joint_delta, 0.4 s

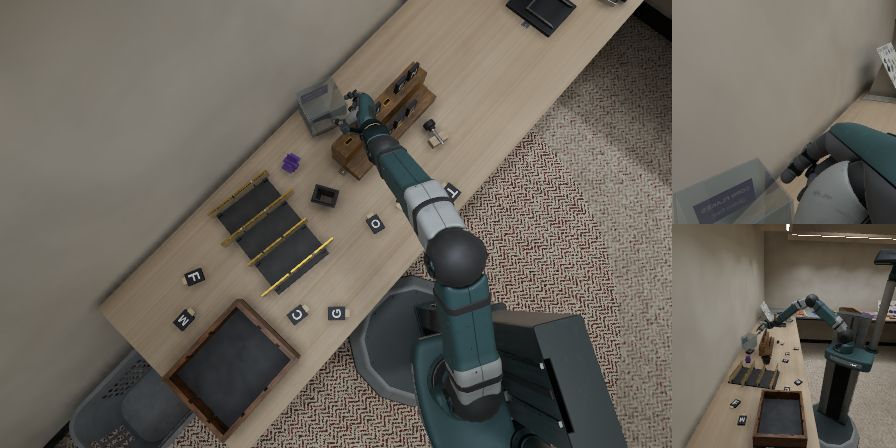R joints 85 46 87 -10 58, 155 -746 221, 55 -46 -70, -62 -79 3, 39, tips 15 10 124, 15 85 126, 7 43 74. Torso joints 672. Base. Camera 291 -248 1221, -4 -18 -98, -97 23 0

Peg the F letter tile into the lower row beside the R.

R413490517495506501t499501500i500499500m500500500 B500500500
